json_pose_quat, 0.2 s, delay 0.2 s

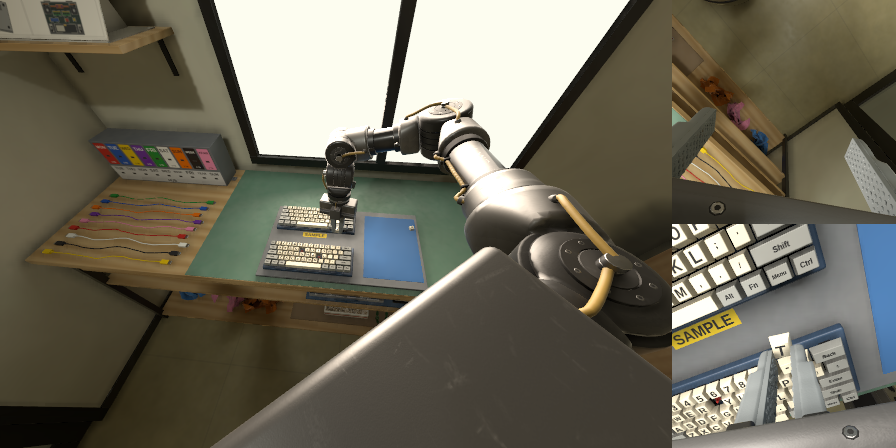R 513 -302 870, -10 10 -99, -74 -67 0, 13. L 431 450 1195, 0 0 -100, 0 100 0, 110. Head -33 50. Camera 115 -42 1463, 54 -35 -77, -54 -84 0
{"right": {"position": [0.513, -0.302, 0.870], "rotation": [0.027, -0.912, 0.403, 0.067], "gripper": 0.013}, "left": {"position": [0.431, 0.450, 1.195], "rotation": [0.000, 0.000, 1.000, 0.000], "gripper": 0.110}, "head": [-0.569, 0.874]}

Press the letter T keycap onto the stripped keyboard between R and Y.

{"right": {"position": [0.529, -0.181, 0.857], "rotation": [0.023, -0.939, 0.335, 0.069], "gripper": 0.003}, "left": {"position": [0.432, 0.450, 1.195], "rotation": [0.000, -0.001, 1.000, 0.000]}}
